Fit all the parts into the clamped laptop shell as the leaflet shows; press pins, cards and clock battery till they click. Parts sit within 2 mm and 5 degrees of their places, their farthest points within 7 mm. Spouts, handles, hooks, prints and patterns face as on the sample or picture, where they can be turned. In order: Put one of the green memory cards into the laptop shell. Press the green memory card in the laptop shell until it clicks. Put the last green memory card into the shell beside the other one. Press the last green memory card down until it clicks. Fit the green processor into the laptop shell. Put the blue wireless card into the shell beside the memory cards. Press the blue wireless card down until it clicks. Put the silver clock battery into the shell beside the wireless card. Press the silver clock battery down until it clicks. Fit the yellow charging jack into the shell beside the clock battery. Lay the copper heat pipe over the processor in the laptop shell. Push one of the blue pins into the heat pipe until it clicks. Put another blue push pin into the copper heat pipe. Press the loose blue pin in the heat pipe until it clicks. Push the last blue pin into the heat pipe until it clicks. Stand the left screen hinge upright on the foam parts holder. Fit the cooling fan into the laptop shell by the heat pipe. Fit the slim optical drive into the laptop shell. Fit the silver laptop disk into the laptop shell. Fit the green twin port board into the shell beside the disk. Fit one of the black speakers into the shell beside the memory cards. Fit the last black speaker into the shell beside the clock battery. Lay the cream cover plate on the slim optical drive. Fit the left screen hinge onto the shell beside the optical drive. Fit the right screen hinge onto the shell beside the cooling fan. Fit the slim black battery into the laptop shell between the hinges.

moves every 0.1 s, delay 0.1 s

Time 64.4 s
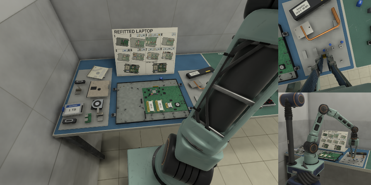C552 R607625341498599515599500510014e547507288 E494552

R488496501518500502500
R488496501518500502500
R487497501518500502500
R488498501517500503500
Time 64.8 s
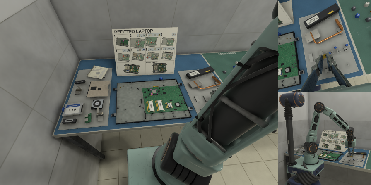C552 R601623342496591541599500510014e545504277 E494552

R488498502517500503500
R488499502517500502500
R489500501516500501500
R491502501513500501500
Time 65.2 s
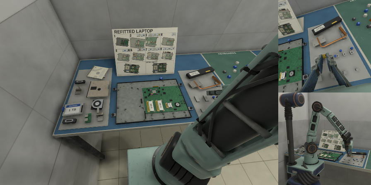C552 R597623342494580560600501510014e545504274 E494552

R493504502511500501500
R497506501506500501500
R499508500
hold
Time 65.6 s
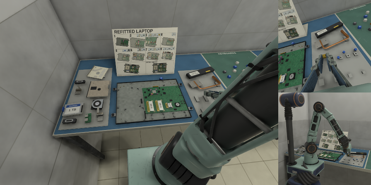C552 R595625343493571570600501509014e549505276 E494552

R500502500
hold
hold
hold
B499504500
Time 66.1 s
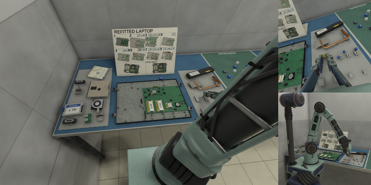C552 R595626343493571570600501509014e550505277 E494552

B498510500
B497517500
B496523501
B494529501
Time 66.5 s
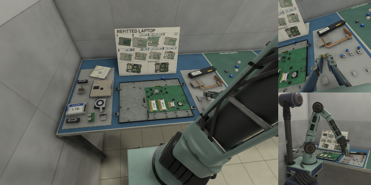C552 R595626343493571570600501509014e549505277 E494552

B493532500
B493533500
B494532501
B494531501
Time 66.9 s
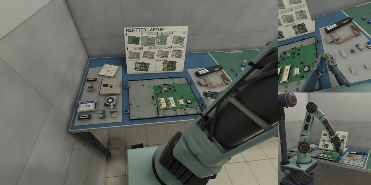C552 R595626343493571570600501509014e551505277 E494552

B495527500
R500500500 B496521500
B497516500
B498509500
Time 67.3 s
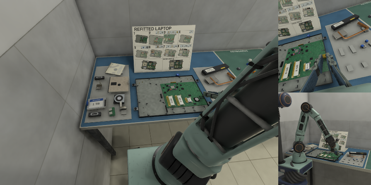C552 R595626343493571570600501509014e550505277 E494552

hold
hold
hold
hold
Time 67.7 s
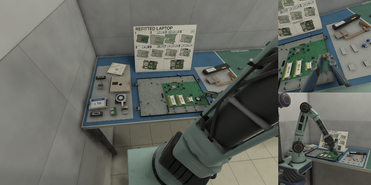C552 R595626343493571570600501509014e549505277 E494552

hold
R500505500
R499510500
R499512501
R500510501499501500500
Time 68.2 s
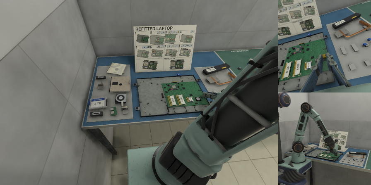C552 R594628343493571570600501509014e551506278 E494552

R500508500
R499505500500500500500
R500504500
R500504500
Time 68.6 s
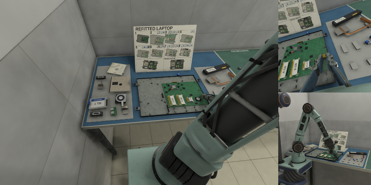C552 R594632343493572570600501509014e554507281 E494552

hold
hold
hold
R500500500500500500510
R500500500500500500506
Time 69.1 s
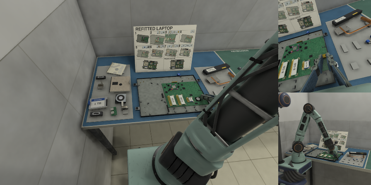C552 R594633343493572570600501509014e554507282 E494552

hold
hold
hold
hold
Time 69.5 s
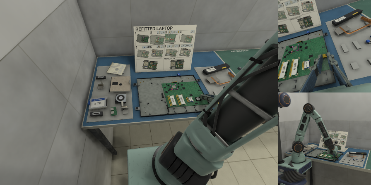C552 R594633343493572570600501509020e554507282 E494552

hold
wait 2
R501500500
hold
hold
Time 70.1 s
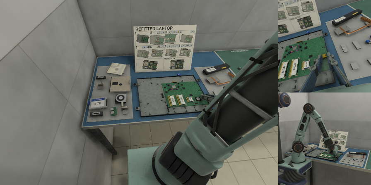C552 R595633343493572570600501509020e554507282 E494552

hold
R500493500
R499487500499500500500
R499490501493500499500
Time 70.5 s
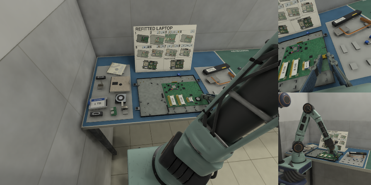C552 R595631343493572569600501509020e554507281 E494552

R499497503488500499500
R499500504484500499500
R499501503483500499500
R500500504483500498500
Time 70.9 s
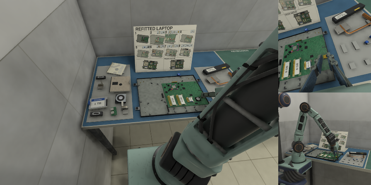C552 R594629344494584555600501509020e547505277 E494552

R500501504482500498500
R500501503481500498500
R500501503482500499500
R500501503483501499500
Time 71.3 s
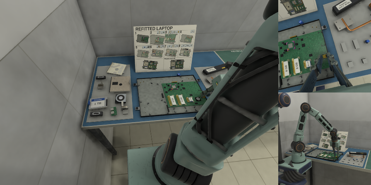C552 R594629346496595530600501509020e544505281 E494552

R500501502483501498500
R500500502485500498500
R500500502487500498500
R500501501491501499500
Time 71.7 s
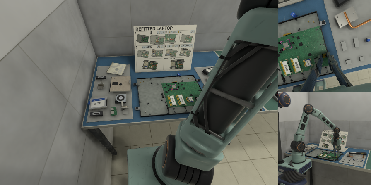C552 R594629347499600504600500509020e543508293 E494552

R499501501495500500500
R500500500498500500500
hold
hold
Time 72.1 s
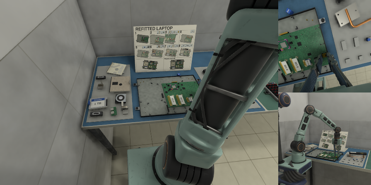C552 R594630347500600500600500508020e543509295 E494552

R499500500500500500479
hold
R500500500
hold
hold
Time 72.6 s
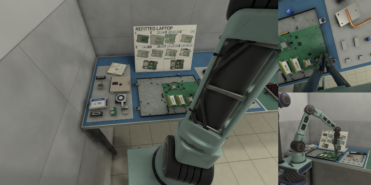C552 R593630347500600499600500508000e543509295 E494552

R500504500
R500508500
R500510500
R500510500
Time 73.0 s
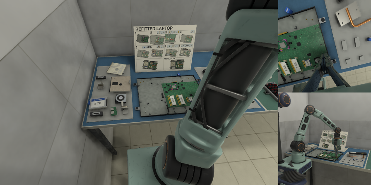C552 R593631347500600499600500508000e543510296 E494552

R500511500
R500514500
R500515500
hold
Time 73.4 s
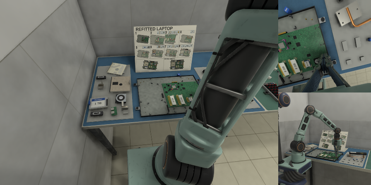C552 R594632348500600500600500508000e544510298 E494552

hold
R500506500
R501497501499501500500
R508489504500507500500
R515483508500513500507
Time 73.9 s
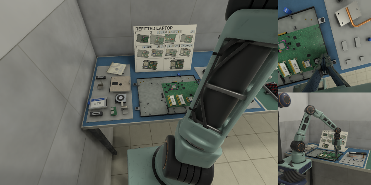C552 R594631348500600499600500506000e543510296 E494552

R520488511500517500500
R522494513500518500500
R522497512500518500500
R522498513500519500505
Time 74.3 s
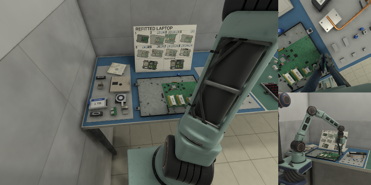C552 R604626353500600499597500478004e546513303 E494552

R522499513500519500500
R522499512500519500500
R522499512501519500500
R522499512501518499503
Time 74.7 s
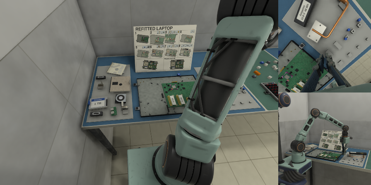C552 R614626359499600499587501450008e550518310 E494552

R522499513500518499500e507515519
R521499513500519500500
R522499513500519500500
R523498512500519500503
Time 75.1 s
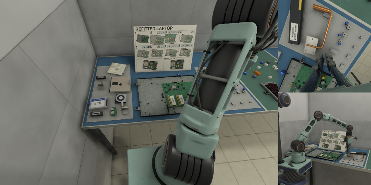C552 R623625364499600499569500428011e555526318 E494552

R522499513500519499500
R521500512500518499500
R521500512501518500500
R521502512501517500503
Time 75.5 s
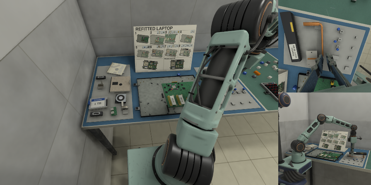C552 R631625369499600499549499413014e559532323 E494552

R518505510500515499500
R513507508500511499500
R508509504501506500500
R503509501501502500500
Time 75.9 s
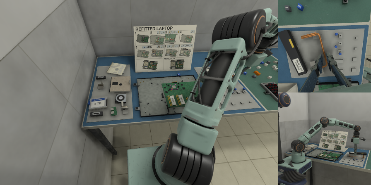C552 R639628374499600499530500405017e566540327 E494552

R500506500
hold
hold
hold
R500505500
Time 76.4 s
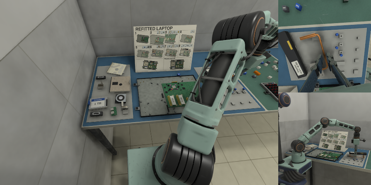C552 R639629374499600500530500405017e566540327 E494552

R500510500500501500500
R500510500
R500506500
hold
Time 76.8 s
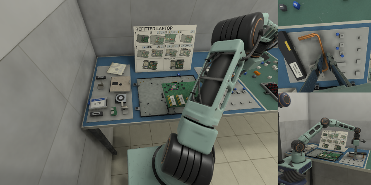C552 R639632374499600500529500404017e566541328 E494552

R500501500
R500500500500500500483
hold
hold
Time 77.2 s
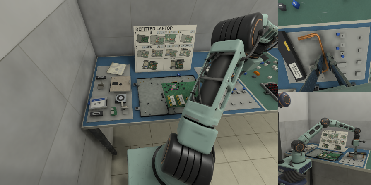C552 R639633374499600500529500404017e566541328 E494552

hold
hold
hold
R499499500
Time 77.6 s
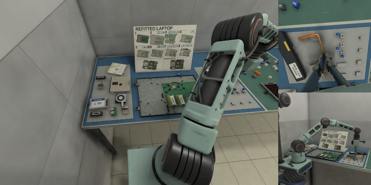C552 R639633374499600500529500404007e566541328 E494552

R497494500
R492488498
R478487494500502500500
R463489490500503500500
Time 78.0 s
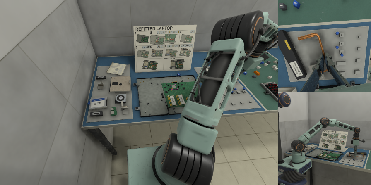C552 R636630373499600500529500404007e562537326 E494552

R454493488500504500500e461472489
R452496487500504500500
R451497486499504500500
R452497486499504501500
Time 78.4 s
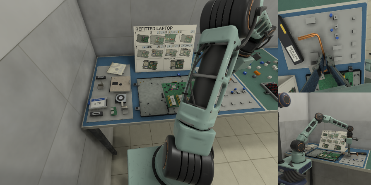C552 R619627368500600500523500403007e549527322 E494552

R453498487500504501500
R452498487500504501500
R452497486499504501500
R452497487499504501500
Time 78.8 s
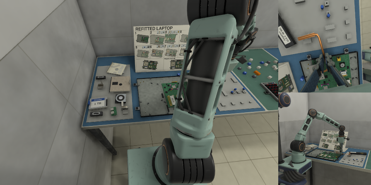C552 R595626361500600500516500401007e533515309 E494552

R454498487500504501500
R457500488500503500500e483488474
R466504490500503500500e487493483
R476508493
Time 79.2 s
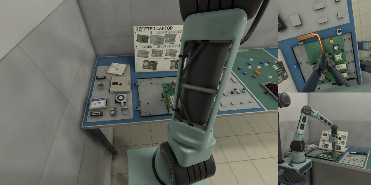C552 R576626356501600500511500401007e526510298 E494552

R488510497500501501500
R496509499
hold
R500501500
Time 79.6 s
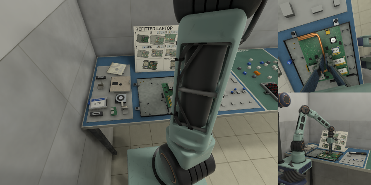C552 R571630354500600500509500400007e525510298 E494552

hold
hold
R500502500
R500505500501500500500
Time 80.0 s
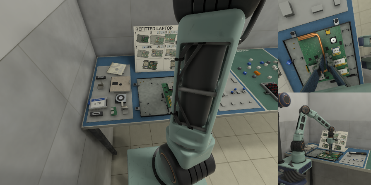C552 R571630354500600500509500400007e525510298 E494552

R500506500
R500504500
R500502500
hold
